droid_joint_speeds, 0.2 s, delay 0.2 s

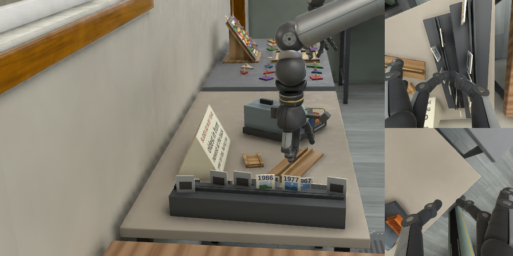R joints 105 84 -122 126 -75 -9 -94, 350 -410 193, 0 0 -100, -72 -70 0, 27, tips 0 -23 145, 23 99 132, 0 21 147, -23 103 129. L joints 90 77 -114 81 -67 9 -15, 434 570 145, -2 -9 -100, 33 94 -9, 0, tips 0 10 144, 23 -90 139, 0 -5 146, -23 -90 138. Torso joints 843. Base. Camera 428 1895 702, 19 -92 -34, -98 -18 -6

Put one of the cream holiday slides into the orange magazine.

[0.00, 0.00, 0.00, 0.01, 0.00, 0.00, 0.00, 0.79, 0.000, 0.000, 0.000, 0.000, 0.000, 0.000, 0.000, 0.000, 0.000, 0.000, 0.000, 0.000, -0.06, -0.03, 0.00, -0.21, 0.04, 0.07, -0.03, 1.00, 0.000, 0.000, 0.000, 0.000, 0.000, 0.000, 0.000, 0.000, 0.000, 0.000, 0.000, 0.000, 0.000, 0.000, 0.000, 0.00]
